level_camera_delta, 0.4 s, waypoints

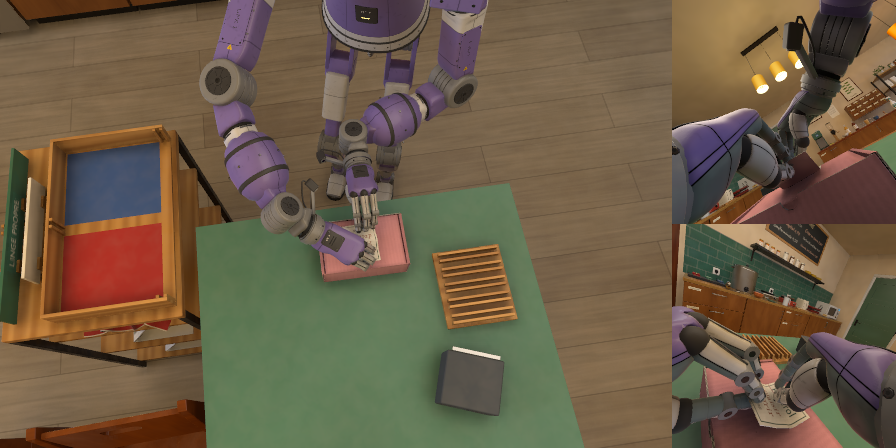R 41 1080 324, 45 89 4, 74 -35 -57, 0, tips 17 41 124, 21 56 126, 4 56 125, -12 56 122. L 30 1067 377, 9 50 -86, -11 87 49, 0, tips 16 -41 123, 21 -52 125, 4 -52 124, -12 -49 121. Base. Camera 2005, -2 94 34, 100 2 0

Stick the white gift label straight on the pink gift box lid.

R500509501500500501506t497494501m500500500r500500500 L500500500t502491497i499507498m500504498r500499500 B500500500
